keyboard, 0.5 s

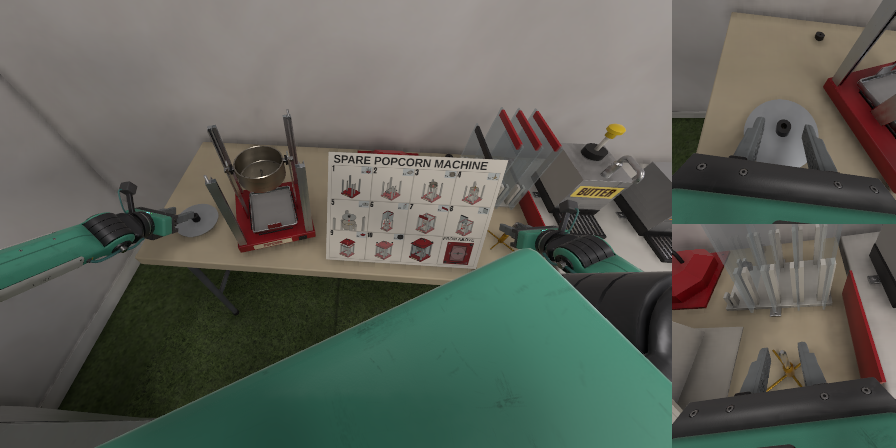R 495 611 431, -7 62 78, 100 0 9, 35. L -449 603 476, 19 62 76, 97 1 -25, 48. Base. Head -24 54. Camera 678, 0 81 59, 100 0 0

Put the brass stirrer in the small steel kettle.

R> x35
